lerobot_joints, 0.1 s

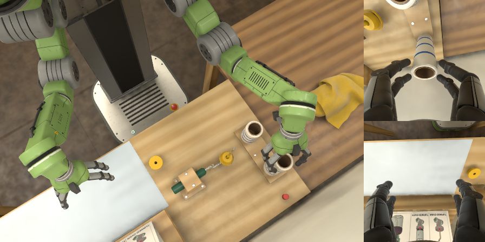R joints 23 -37 83 81 120 154 4, 421 -320 160, 21 0 -98, 0 100 0, 126, tips 18 -74 147, 18 74 147, -18 74 147, -18 -74 147. L joints 4 16 44 60 146 122 30, 666 205 154, 37 -11 -92, 29 96 0, 57, tips 18 37 146, 18 -36 146, -18 -36 146, -18 36 146. Torso joints 715. Base. Camera 638 -122 1135, -23 14 -96, 53 85 -1
{"right_j1.pos": 23.1, "right_j2.pos": -37.1, "right_j3.pos": 82.8, "right_j4.pos": 80.6, "right_j5.pos": 119.9, "right_j6.pos": 153.9, "right_j7.pos": 4.3, "right_grip.pos": 100, "right_thumb_x.pos": 18.4, "right_thumb_y.pos": -73.8, "right_thumb_z.pos": 146.7, "right_index_x.pos": 18.4, "right_index_y.pos": 73.7, "right_index_z.pos": 146.7, "right_middle_x.pos": -18.4, "right_middle_y.pos": 73.7, "right_middle_z.pos": 146.7, "right_ring_x.pos": -18.4, "right_ring_y.pos": -73.7, "right_ring_z.pos": 146.7, "left_j1.pos": 4.2, "left_j2.pos": 16.0, "left_j3.pos": 44.0, "left_j4.pos": 60.0, "left_j5.pos": 146.1, "left_j6.pos": 122.0, "left_j7.pos": 29.7, "left_grip.pos": 45, "left_thumb_x.pos": 18.4, "left_thumb_y.pos": 37.0, "left_thumb_z.pos": 146.3, "left_index_x.pos": 18.4, "left_index_y.pos": -36.1, "left_index_z.pos": 146.5, "left_middle_x.pos": -18.4, "left_middle_y.pos": -36.1, "left_middle_z.pos": 146.4, "left_ring_x.pos": -18.4, "left_ring_y.pos": 36.0, "left_ring_z.pos": 146.4, "t1.pos": 714.7, "forward.pos": 0.0, "left.pos": 0.0, "turn_left.pos": 0.0}

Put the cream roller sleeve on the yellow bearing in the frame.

{"right_j1.pos": 23.1, "right_j2.pos": -37.1, "right_j3.pos": 82.8, "right_j4.pos": 80.6, "right_j5.pos": 119.9, "right_j6.pos": 153.9, "right_j7.pos": 4.3, "right_grip.pos": 100, "right_thumb_x.pos": 18.4, "right_thumb_y.pos": -73.8, "right_thumb_z.pos": 146.7, "right_index_x.pos": 18.4, "right_index_y.pos": 73.6, "right_index_z.pos": 146.7, "right_middle_x.pos": -18.4, "right_middle_y.pos": 73.6, "right_middle_z.pos": 146.7, "right_ring_x.pos": -18.4, "right_ring_y.pos": -73.6, "right_ring_z.pos": 146.7, "left_j1.pos": 4.2, "left_j2.pos": 15.3, "left_j3.pos": 41.8, "left_j4.pos": 60.7, "left_j5.pos": 148.1, "left_j6.pos": 118.6, "left_j7.pos": 31.4, "left_grip.pos": 46, "left_thumb_x.pos": 18.4, "left_thumb_y.pos": 37.9, "left_thumb_z.pos": 146.3, "left_index_x.pos": 18.4, "left_index_y.pos": -37.8, "left_index_z.pos": 146.4, "left_middle_x.pos": -18.4, "left_middle_y.pos": -37.9, "left_middle_z.pos": 146.3, "left_ring_x.pos": -18.4, "left_ring_y.pos": 37.9, "left_ring_z.pos": 146.3, "t1.pos": 714.7, "forward.pos": -0.1, "left.pos": -0.1, "turn_left.pos": 0.0}
